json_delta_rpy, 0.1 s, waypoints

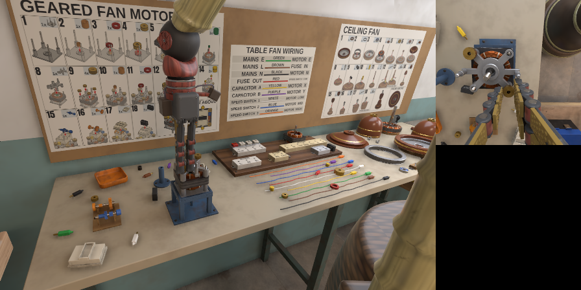R 353 449 174, -1 0 -100, -88 -47 1, 18. Camera -174 368 459, 91 -1 -41, 1 -100 4

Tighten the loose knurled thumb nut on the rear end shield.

{"arm": {"position": {"x": 0.2, "y": 0.2, "z": -0.7}, "rotation": {"roll": 0.0, "pitch": 0.0, "yaw": -9.1}, "grip": 0.09}}
